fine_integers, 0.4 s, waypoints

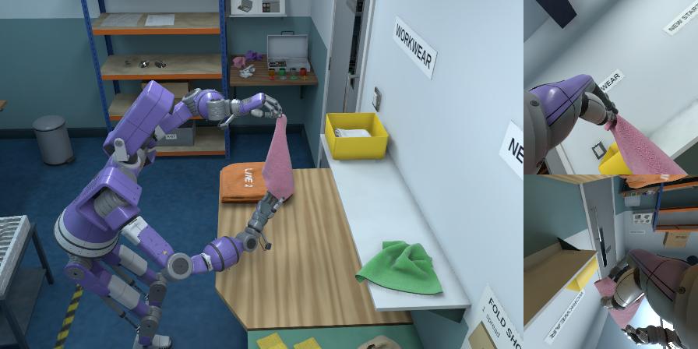R 662 -31 1072, 65 7 76, 3 99 -12, 35, tips 15 22 125, 21 72 125, 4 71 125, -13 72 122. L 643 24 1396, 87 1 -50, -49 16 -85, 0, tips 12 -44 124, 22 -51 126, 2 -52 128, -12 -47 122. Base. Camera 519 -1460 2141, 4 83 -56, 100 -4 1
66216,-3063,107216,-1055,7003,-663,3491,1519,2192,12462,2085,7217,12514,419,7148,12528,-1269,7226,12180,64304,2418,139578,-14359,16784,-8229,0,1180,-4352,12381,2166,-5113,12590,244,-5219,12753,-1235,-4690,12176,0,0,0

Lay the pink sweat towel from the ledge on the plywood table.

66200,-3078,107217,-1041,7022,-641,2363,1519,2792,12463,2085,6817,12514,419,6648,12528,-1269,6726,12180,64306,2365,139543,-14347,16703,-8247,0,2135,-8228,9944,1861,-2576,11196,486,-3545,11725,-1233,-4641,12172,-16,-1,0
